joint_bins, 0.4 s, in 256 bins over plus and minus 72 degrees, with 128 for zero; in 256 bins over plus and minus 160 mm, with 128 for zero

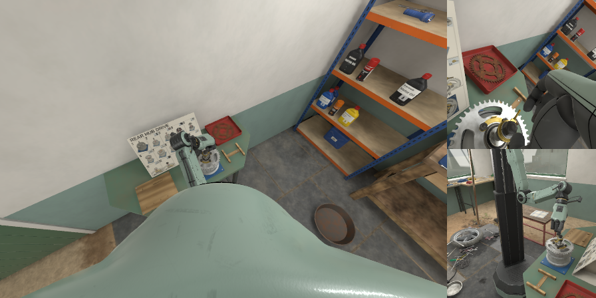R joints -21 9 106 -35 -99 59, 576 74 226, 0 0 -100, 66 -75 0, 25, tips 22 25 129, 22 87 131, 8 52 90, -13 48 80. Torso joints 827. Base. Head -3 58. Camera 99 -3 992, 53 -3 -85, -5 -100 0

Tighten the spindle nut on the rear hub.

131 120 144 138 134 103 89 126 123 137 127 133 136 128 128 128 128 128 128 128 128 128 128 128 128
